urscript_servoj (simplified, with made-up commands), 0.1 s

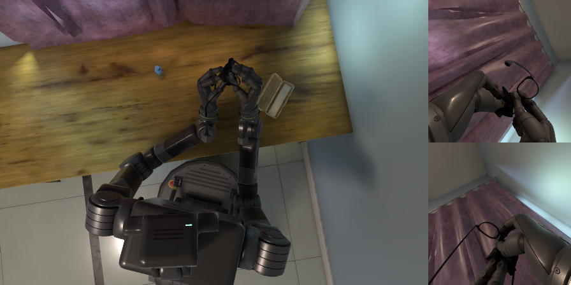R joints 12 -8 -13 106 153 -23 -85, 484 -22 402, 43 79 43, 44 -60 67, 0, tips 16 43 122, 22 57 125, 6 56 124, -10 43 56, -22 42 51. L joints 21 7 -46 100 68 51 6, 485 3 366, 65 -57 51, -33 -81 -48, 0, tips 12 -35 126, 24 -46 124, 6 -51 128, -10 -43 56, -22 -42 51. Torso joints 312. Base. Camera 186 -44 1313, 9 3 -100, 23 -97 -1
right: servoj([0.2088, -0.1330, -0.2325, 1.8482, 2.6737, -0.3950, -1.4918])
right: rq_move(255)
right: set_thumb([0.016, 0.043, 0.122])
right: set_index([0.022, 0.057, 0.125])
right: set_middle([0.006, 0.056, 0.124])
right: set_ring([-0.010, 0.043, 0.056])
right: set_little([-0.022, 0.042, 0.051])
left: servoj([0.3701, 0.1243, -0.8060, 1.7539, 1.1827, 0.8868, 0.1106])
left: rq_move(255)
left: set_thumb([0.012, -0.035, 0.126])
left: set_index([0.024, -0.046, 0.124])
left: set_middle([0.006, -0.051, 0.128])
left: set_ring([-0.010, -0.043, 0.056])
left: set_little([-0.022, -0.042, 0.051])
set_torso([0.312])
set_base([0.000, 0.000, 0.0000])

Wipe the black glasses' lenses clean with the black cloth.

right: set_thumb([0.017, 0.057, 0.116])
right: set_index([0.022, 0.048, 0.122])
right: set_middle([0.006, 0.049, 0.121])
right: set_ring([-0.011, 0.042, 0.056])
left: servoj([0.4024, 0.0655, -0.7836, 1.7143, 1.2089, 0.8397, 0.0253])
left: set_thumb([0.016, -0.053, 0.121])
left: set_index([0.022, -0.042, 0.123])
left: set_middle([0.006, -0.041, 0.122])
set_base([0.000, 0.000, 0.0002])
